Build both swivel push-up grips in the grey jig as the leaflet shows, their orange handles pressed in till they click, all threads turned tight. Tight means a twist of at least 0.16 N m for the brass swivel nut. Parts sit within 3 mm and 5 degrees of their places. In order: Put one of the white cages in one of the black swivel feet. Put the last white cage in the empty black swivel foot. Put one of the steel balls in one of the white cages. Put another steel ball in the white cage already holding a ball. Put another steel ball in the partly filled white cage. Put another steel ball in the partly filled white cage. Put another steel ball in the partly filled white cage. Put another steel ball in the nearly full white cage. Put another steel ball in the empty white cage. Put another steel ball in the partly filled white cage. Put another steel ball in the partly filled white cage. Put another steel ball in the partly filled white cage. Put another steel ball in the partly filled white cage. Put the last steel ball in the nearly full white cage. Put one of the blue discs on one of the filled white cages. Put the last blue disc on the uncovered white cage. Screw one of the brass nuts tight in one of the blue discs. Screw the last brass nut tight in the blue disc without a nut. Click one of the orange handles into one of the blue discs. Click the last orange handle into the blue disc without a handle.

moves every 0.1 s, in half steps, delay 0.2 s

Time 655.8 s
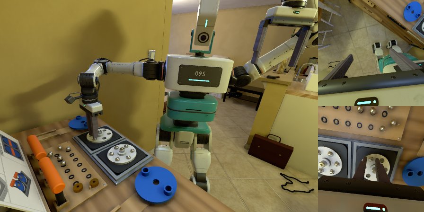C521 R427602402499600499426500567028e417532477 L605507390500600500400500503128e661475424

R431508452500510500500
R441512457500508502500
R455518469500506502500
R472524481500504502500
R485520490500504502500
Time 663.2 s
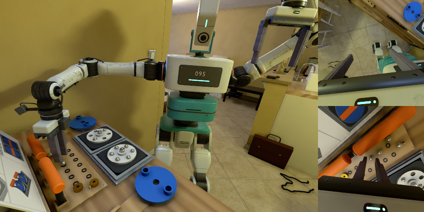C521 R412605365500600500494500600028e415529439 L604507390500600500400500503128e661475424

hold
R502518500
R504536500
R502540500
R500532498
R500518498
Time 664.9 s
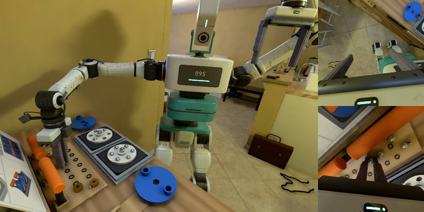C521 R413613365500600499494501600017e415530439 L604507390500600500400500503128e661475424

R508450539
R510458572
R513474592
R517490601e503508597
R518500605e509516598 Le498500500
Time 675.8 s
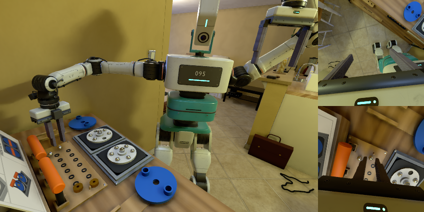C521 R395606388500600500545500589028e414530460 L604507390500600500400500503128e661475424

R500536500
R500524500
R500510500
hold
hold
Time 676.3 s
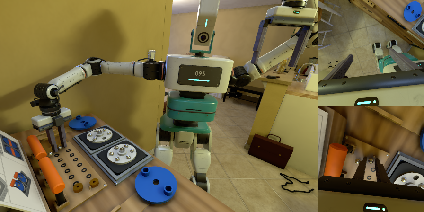C521 R395613388500600500545500589028e413530459 L604507390500600500400500503128e661475424

R500500500500500502485
hold
hold
hold
hold
hold
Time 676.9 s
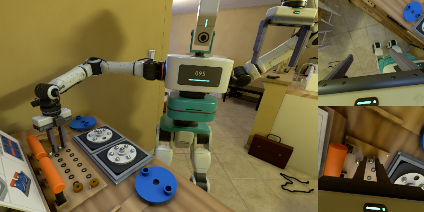C521 R395613388499600500545500589028e413530459 L604507390500600500400500503128e661475424

R502486500
R504462500500500500494
R523448511
R552452524e507508541
R576466535e507512547
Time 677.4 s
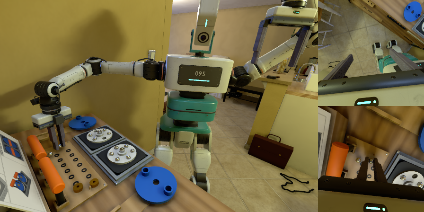C521 R396610387499600500545500589017e414530460 L604507390500600500400500503128e661475424

R592484541500500498500e509512545
R598494542
R600498544
R596500543
R588500540
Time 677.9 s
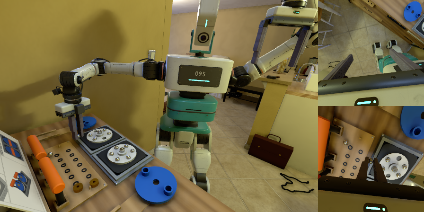C521 R416602396498600499545502589017e416532472 L604507390500600500400500503128e661475424

R573510533e506506517
R554524522
R533532514
R515532508
R504524502
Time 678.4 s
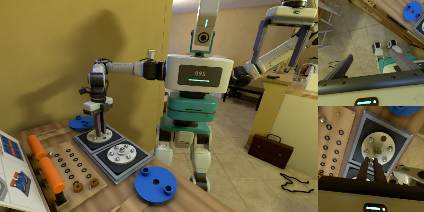C521 R437604406499600499545501589017e417533479 L604507390500600500400500503128e661475424

hold
hold
hold
R500500500500500500511
hold
hold
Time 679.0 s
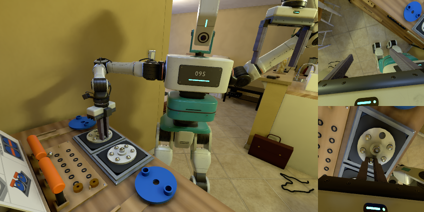C521 R439609407500600500545500589017e417532478 L604507390500600500400500503128e661475424

hold
R500486498500498500500
R496460496500494500500
R478452485500480500500
R447462468500458500500
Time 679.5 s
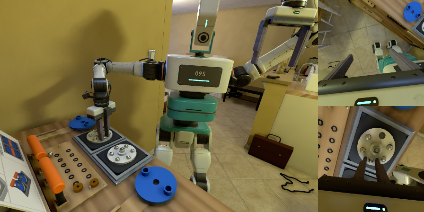C521 R439608407500600500544500590028e417532478 L604507390500600500400500503128e661475424

R423478451502444500500e490504467
R412494443502438500500
R408504441500436500500
R408506441500436500500
R410506443500438502500
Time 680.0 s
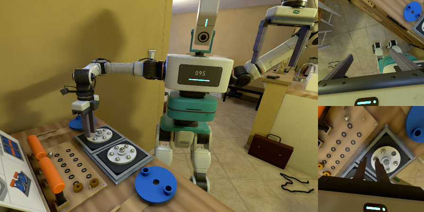C521 R424599397500600500506500600028e415532472 L604507390500600500400500503128e661475424

R412506443498440502500
R419506448498446502500
R430510458500454502500
R447518468500464504500
R468524478498474504500
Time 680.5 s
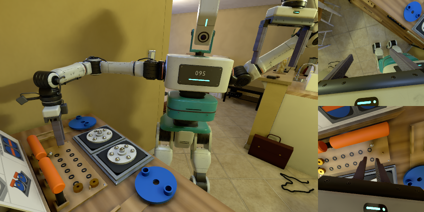C521 R400601382502600500452500588028e413529455 L604507390500600500400500503128e661475424

R485522490498486502500
R494512497
R498504500500500502500
hold
hold
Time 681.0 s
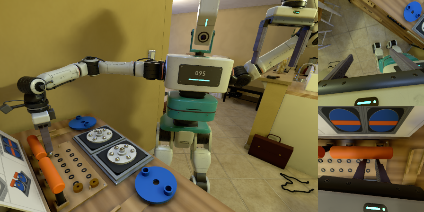C521 R392605377501600500435501576028e414529448 L604507390500600500400500503128e661475424

R498518500
R498536500
R500538502
R500530500500498502485
R500516500
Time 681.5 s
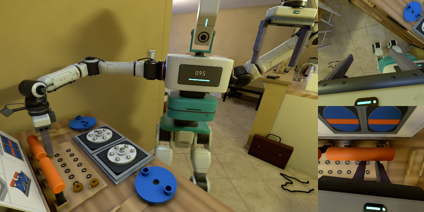C521 R392609377500600500435500576028e414529448 L604507390500600500400500503128e661475424

hold
hold
R500496500500502500500
R502478502500504500494
R505456509500510500500
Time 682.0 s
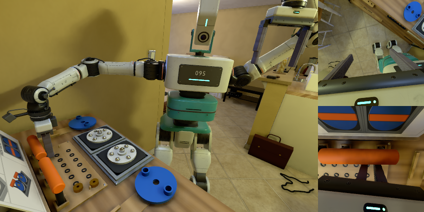C521 R392613377499600500434499575017e414529447 L604507390500600500400500503128e661475424

R519448528500524500500
R536454551500538498500
R548474570500544498500e504512583
R555490581500546498500e510516588
R557498585500548498500e516516590
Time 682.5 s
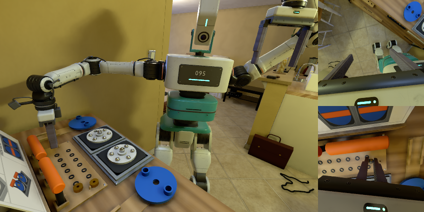C521 R396603383499600500449500586017e413529456 L604507390500600500400500503128e661475424

R559500583500548498500e520512585
R559500585502546498500e525512579
R557498583502546496500
R552500574500542496500
R547506568500536498500
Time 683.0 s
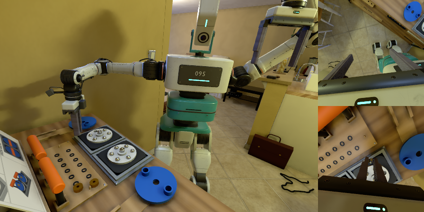C521 R411602405498600499490500600017e418533481 L604507390500600500400500503128e661475424

R534518550502526498500
R522530533502516498500e517504528
R512532516e509508513
R504526504
R500516500
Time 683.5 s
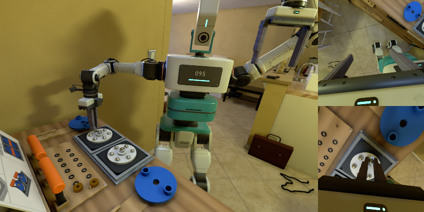C521 R422605421500600500520500598017e426534496 L605507390500600500400500503128e661475424

hold
hold
hold
R500500500500500500511
hold
hold
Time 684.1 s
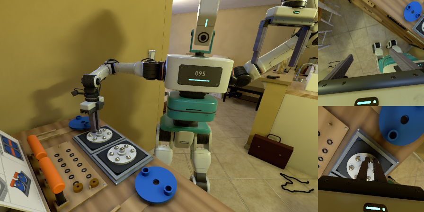C521 R423609421500600500520500598017e426534496 L604507390500600500400500503128e661475424

hold
R500486500
R502462498500498500500
R516450488500494500500
R538450468500488500500e480500465
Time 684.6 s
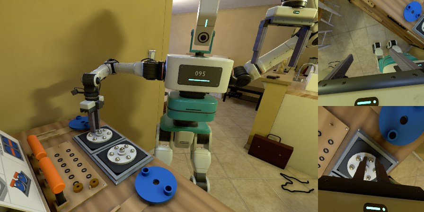C521 R422607421500600500520500598028e426534496 L604507390500600500400500503128e661475424

R558464448500482500519e468502444
R570484436500480500500e461494421
R576498432500478500500e462490407
R578502433500478498500
R577498430500480500500
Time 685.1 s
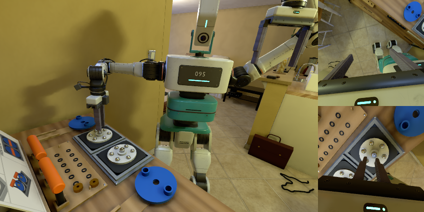C521 R436598409499600500506500600028e420533485 L604507390500600500400500503128e661475424

R579502431500480500500
R579500429498480498500
R579500431498480498500
R577500430500480498500
R577500430500480500500
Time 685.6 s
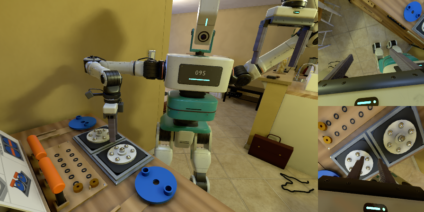C521 R458597390499600500486500599047e413528454 L604507390500600500400500503128e662475424

R579500431498480500500
R579500431498478498500
R574498432498480498500
R572500436498482500500
R565502441498482500500
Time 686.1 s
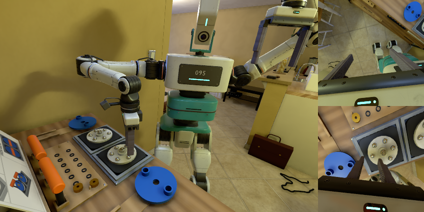C521 R479598371499600501467499594047e420525422 L604507390500600500400500503128e662475424

R554506450498484500500
R540514464498488498500
R525522479498492498500
R512520487498494500500
hold
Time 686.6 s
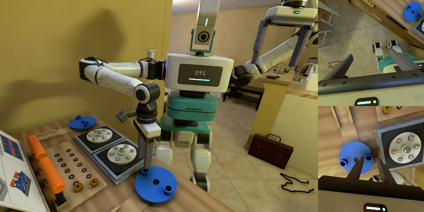C521 R494600358500600500454500589047e433525403 L605507390500600500400500503128e662475424

R500502500
hold
hold
hold
R500520500
R500540500
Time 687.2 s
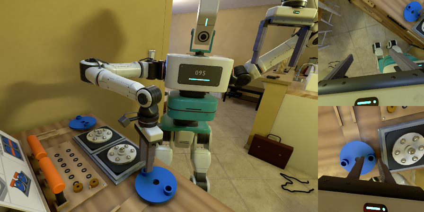C521 R495602357500600500452500588047e434526401 L604507390500600500400500503128e662475424

R502544500502502498500
R502534500
R500520500
hold
R500500500
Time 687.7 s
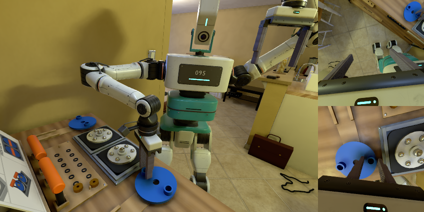C521 R495610357500600501453500588047e435530401 L604507390500600500400500503128e662475424

R500500500500500500473
hold
hold
hold
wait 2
R500494500
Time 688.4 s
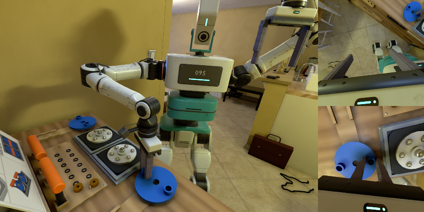C521 R495611357500600500453500588030e435530401 L604507390500600500400500503128e662475424

R500474500
R498450502
R482434516
R462432534
R442454552
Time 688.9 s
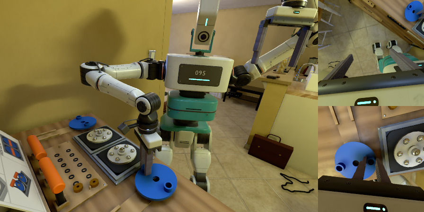C521 R495606358500600501453499588030e434528401 L604507390500600500400500503128e662475424

R428482564
R421496569
R421500569
R426500568
R430500564
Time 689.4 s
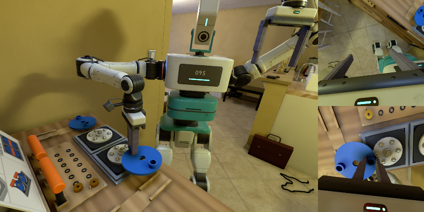C521 R478596372500600500453500588030e421526421 L604507390500600500400500503128e662475424

R439500555
R448500546
R462504534
R473506523
R486504513e499510522
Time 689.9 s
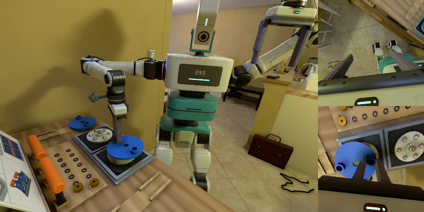C521 R460596388500600500453500588030e414528447 L604507390500600500400500503128e662475424

hold
hold
hold
R500500498498500500500
R500502498
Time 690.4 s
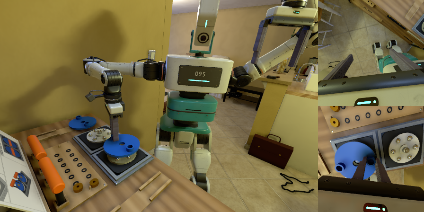C521 R457597391500600501453499588030e413529452 L604507390500600500400500503128e661475424

R500514500
R500526500
R500528500
R500522500
R500512500
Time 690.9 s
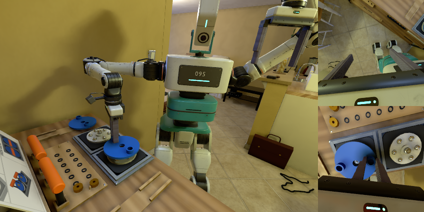C521 R457600391500600500453500588030e413529452 L604507390500600500400500503128e661475424

hold
hold
hold
R500500498500500500515
hold
hold
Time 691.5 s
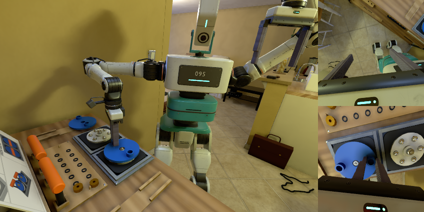C521 R457603391500600500453500588030e413530452 L604507390500600500400500503128e661475424

hold
hold
hold
R498488502
R495466506
R480458520
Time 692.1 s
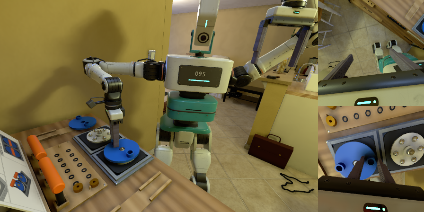C521 R457604391500600500453500588045e413530452 L604507390500600500400500503128e661475424

R455466539e504508573
R437480557500500498503e511516598 Le498502500
R428492564e518518607
R426498566e526518604
R424502568
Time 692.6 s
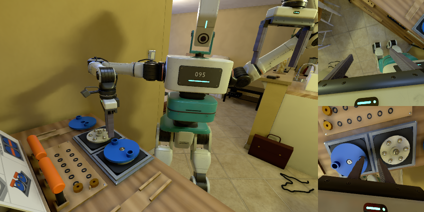C521 R448595399500600500453501588045e414531466 L604507390500600500400500503128e661476424

R424502568500498502503
R424502568
R424500568e540510569
R426500566e538512557
R428502564e533504544
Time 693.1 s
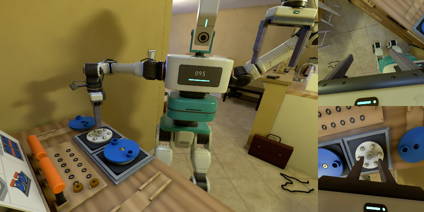C521 R427595417501600499452501588048e424535493 L604507390500600500400500503128e661475424

R431504560e528500535
R439508553e523502527
R451518545e518506518
R464526530
R482530516
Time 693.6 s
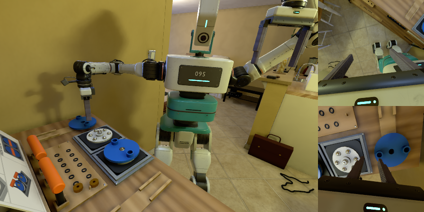C521 R408596434501600499452501588048e433537505 L604507390500600500400500503128e661475424

R493524505
hold
R500502500500500500500
hold
hold
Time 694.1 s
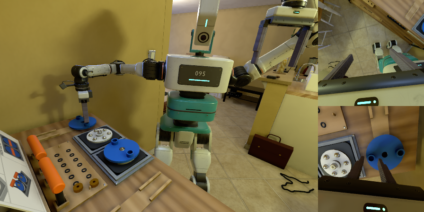C521 R403602438500600500452500588048e435537507 L604507390500600500400500503128e661475424

R500520500
R500538502
R500540502502502500500
R500532502e498512496
R500518500e500512498
R500506500e502502502
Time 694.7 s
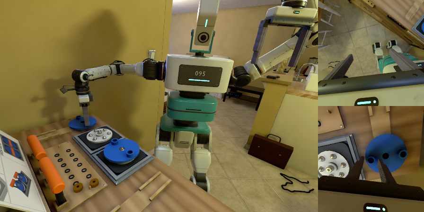C521 R403608439500600500453500588048e435537507 L604507390500600500400500503128e661475424

hold
R500500500500500500472
R500500500
hold
hold
hold
